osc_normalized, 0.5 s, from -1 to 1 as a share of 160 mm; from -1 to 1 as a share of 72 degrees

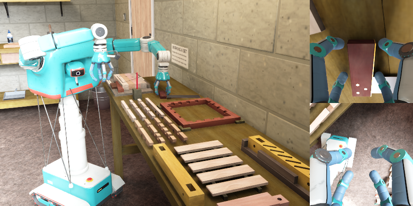R 512 -227 193, 0 0 -100, -56 -83 0, 43, tips 0 -29 123, 29 0 123, 0 28 123, -28 0 123. L 558 239 18, -4 -2 -100, 17 98 -3, 72, tips 0 43 123, 43 0 123, 0 -43 124, -42 0 123. Base. Camera 1435 -1226 508, -51 80 -31, 85 53 -2

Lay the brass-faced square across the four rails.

[0.000, 0.000, 0.000, 0.000, 0.000, 0.000, 0.30, 0.000, 0.000, 0.000, 0.000, 0.000, 0.000, 0.000, 0.000, 0.000, 0.000, 0.000, 0.000, 0.000, 0.000, 0.000, 0.000, 0.000, 0.000, 0.40, 0.000, -0.172, -0.047, -0.223, 0.000, -0.072, 0.000, 0.224, -0.073, 0.221, 0.000, -0.072, 0.000, 0.000, 0.000]
